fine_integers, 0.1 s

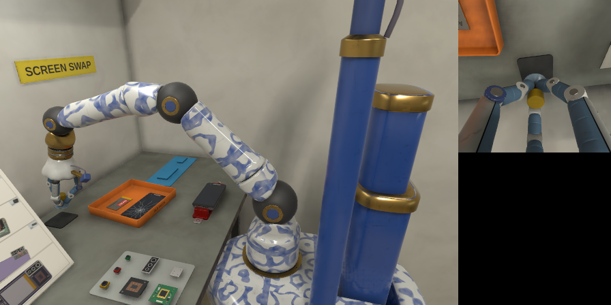R 677 44 74, 24 1 -97, 60 79 16, 6, tips 0 -9 147, 10 6 146, -11 6 146. Base. Camera 18 598 505, 24 -90 -38, -97 -25 -1
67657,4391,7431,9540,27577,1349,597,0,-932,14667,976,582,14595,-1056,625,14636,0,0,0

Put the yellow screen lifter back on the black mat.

68073,4600,7052,9524,27550,1352,0,0,268,14017,-324,-118,13795,493,-375,13636,-2,2,0
